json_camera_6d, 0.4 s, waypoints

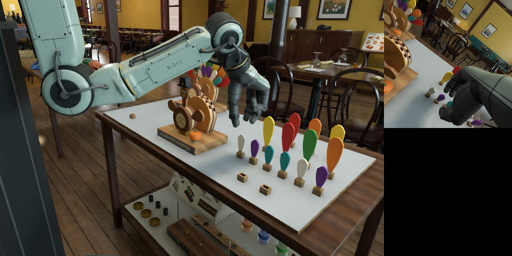R 144 -26 733, -2 92 39, 76 -24 60, 38, tips 19 28 148, 30 85 150, 8 85 150, -13 48 80. Base. Camera 420, 1 -93 -38
{"arm": {"position": [0.144, -0.026, 0.733], "rotation": [-0.649, -0.304, 0.697, 0.760, -0.239, 0.604], "gripper": 0.038, "thumb": [0.019, 0.028, 0.148], "index": [0.030, 0.085, 0.150], "middle": [0.008, 0.085, 0.150], "ring": [-0.013, 0.048, 0.080]}, "base": [0.000, 0.000, 0.000]}

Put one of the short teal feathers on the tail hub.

{"arm": {"position": [0.218, 0.025, 0.739], "rotation": [-0.648, -0.296, 0.702, 0.762, -0.240, 0.602], "gripper": 0.038, "thumb": [0.019, 0.028, 0.148], "index": [0.030, 0.084, 0.150], "middle": [0.008, 0.085, 0.150], "ring": [-0.014, 0.048, 0.079]}, "base": [0.000, 0.000, 0.000]}
